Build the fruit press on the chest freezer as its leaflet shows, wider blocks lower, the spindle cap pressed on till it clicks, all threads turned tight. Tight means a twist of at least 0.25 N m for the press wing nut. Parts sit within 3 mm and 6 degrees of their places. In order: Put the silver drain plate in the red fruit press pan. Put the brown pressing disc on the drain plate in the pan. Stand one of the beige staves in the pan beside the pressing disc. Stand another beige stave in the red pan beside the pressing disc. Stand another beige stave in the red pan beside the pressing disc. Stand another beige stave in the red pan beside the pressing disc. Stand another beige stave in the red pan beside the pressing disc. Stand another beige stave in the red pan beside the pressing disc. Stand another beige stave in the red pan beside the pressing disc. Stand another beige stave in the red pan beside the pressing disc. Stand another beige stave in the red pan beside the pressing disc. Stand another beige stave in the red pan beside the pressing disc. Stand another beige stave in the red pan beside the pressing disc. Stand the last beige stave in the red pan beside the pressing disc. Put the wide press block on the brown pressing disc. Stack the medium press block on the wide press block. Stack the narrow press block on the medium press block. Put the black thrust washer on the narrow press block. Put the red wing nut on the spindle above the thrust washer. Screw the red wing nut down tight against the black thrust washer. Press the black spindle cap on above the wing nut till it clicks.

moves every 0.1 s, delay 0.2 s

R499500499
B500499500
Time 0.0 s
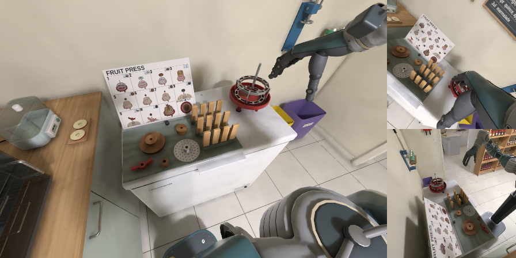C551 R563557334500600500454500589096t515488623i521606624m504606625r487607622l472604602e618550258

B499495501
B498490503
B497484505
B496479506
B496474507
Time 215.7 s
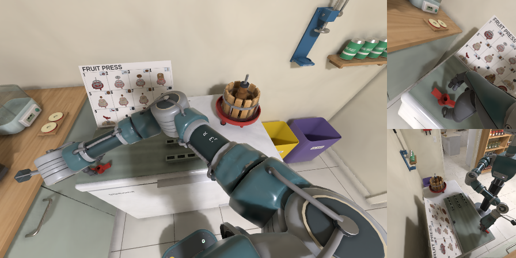C551 R401638312499600498468501595044t515517624i524576625m507576625r490540566l478539560e487573319

R501511499t500504500i500495500m500495500e501515496
Rt500504500i500495500m500495500e500506498
Rt500504500i500495500m500495500
R500499499t500504500i500495500m500495500
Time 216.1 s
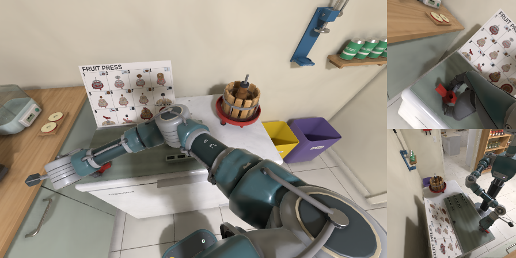C551 R401643312499600498468501595033t515522624i524570625m507571625r490540566l478539560e488579317

Rt500504500i500495500m500495500
Rt500505500i500495500m500495500
Rt500505500i500495500m500495500
Rt500504499i499498499m500498499l500500499
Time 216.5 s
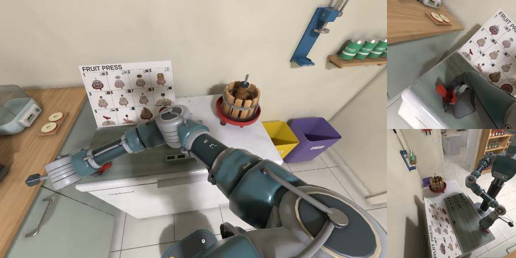C551 R401643312499600498468501595024t515525625i524565626m507565626r490540566l478539560e488580317

Rt501513496i499494498m499495497r500500497l501500498
Rt502520494i498491497m499491496l501500497
Rt502522493i498490497m499490496r500500497
Ri498488497m500489496r500500497l501500497
R500492499r500500497e501502500
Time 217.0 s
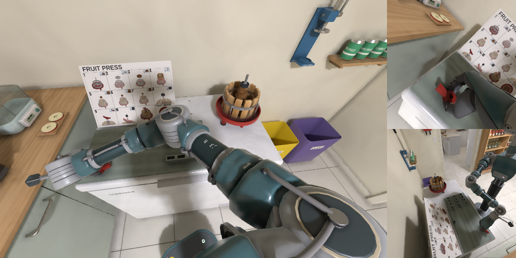C551 R401643312499600498468501595021t515527624i524564625m506564625r490540564l479539557e488580317

R500478499r500500497l501500498e502502501
R501469499r500500497l500500498e502496503
R501467499e500489504
R500475499m499490496r500501497l500500498
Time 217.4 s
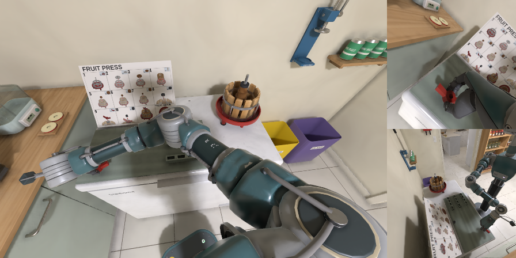C551 R401635312499600498468501595021t515527624i524564626m507564625r490540560l479539555e489579318

R500488499
hold
Rr499501499l500501499
hold
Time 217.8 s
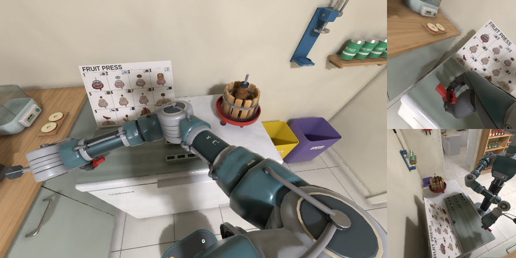C551 R401629312499600498468501595021t515527624i524564626m506564625r491541558l479539553e489577319

R506497502
R517493508t501521494r500501499l500501499
R531487516500499500500
R545482523500496500500e546489527
R555479528500493500500e559486529
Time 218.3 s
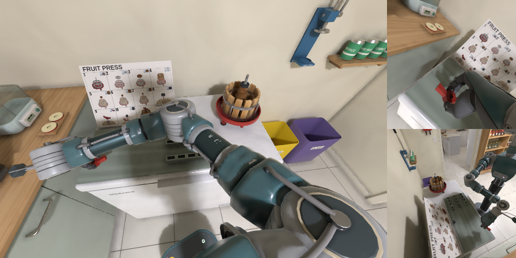C551 R406627315499600498468501595021t515527624i524564626m506564625r490542557l478541551e496576323

R559477529500491500500e569485526
R559477529500489500500e572484519
R557477529500488500500e575484512
R557478529500487500500e576484504
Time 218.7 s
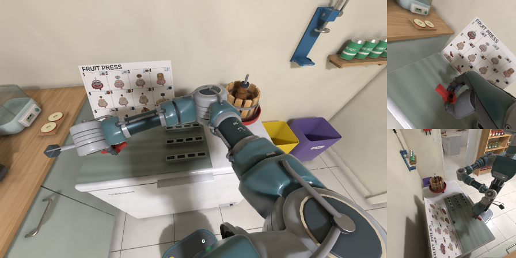C551 R429618327498600499458500591021t515527624i524564626m506564625r490542556l478541551e524569334

R557478529500486500500e577485496
R557477529500485500500e576485488
R557477529500485500500e573486481
R557477529500484500500e566485476
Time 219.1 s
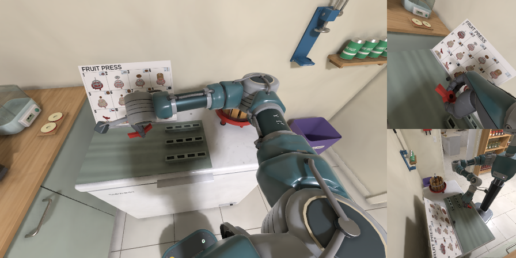C551 R453609340498600500440499580021t515527624i524564626m506564625r490542556l478541551e556563332

R557477529500484500500e560487472
R557478529500484500500e552490470
R557478530500484500500
R557479530500484500500
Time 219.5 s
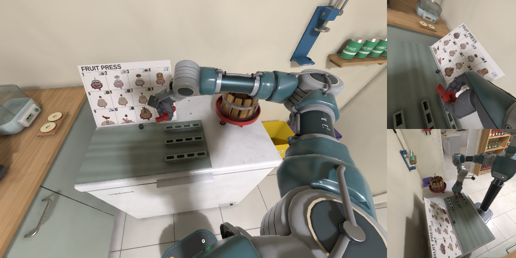C551 R478599353497600499423498564021t515527624i524564626m506564625r490542556l478541551e582557321

R557478530500484500500
R557478529500484500500
R558478529500485500500
R558479529500486499500
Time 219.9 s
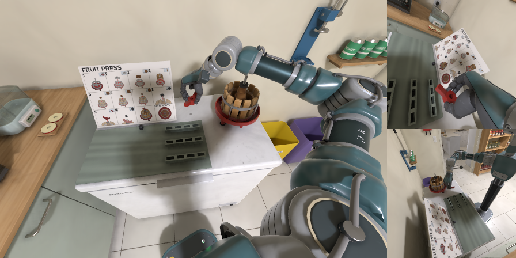C551 R502591367497600499410497544021t515527624i524564626m506564625r490542556l478541551e593556311

R557479528500487499500
R557480529500489500500
R557481529500490500500
R555483528500492499500
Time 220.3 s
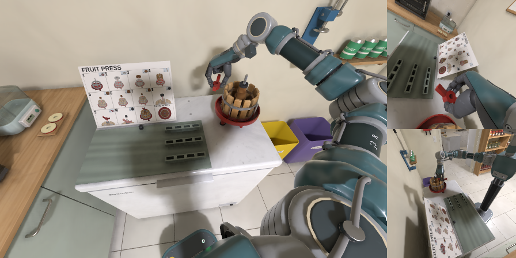C551 R527582380496600498403497526021t515527624i524564626m506564625r490542556l478541551e594555311

R552486526e480489516
R541494520e483489514
R526501512
R512505505
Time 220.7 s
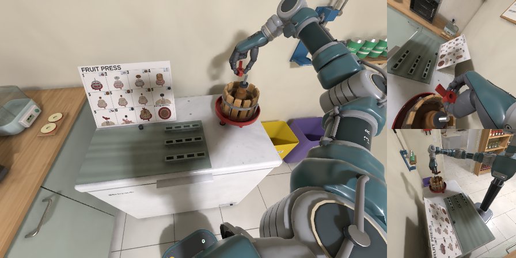C551 R550575393495600498402496517021t515527624i524563626m506564625r490542556l478541551e588551316

R504503501
hold
hold
hold
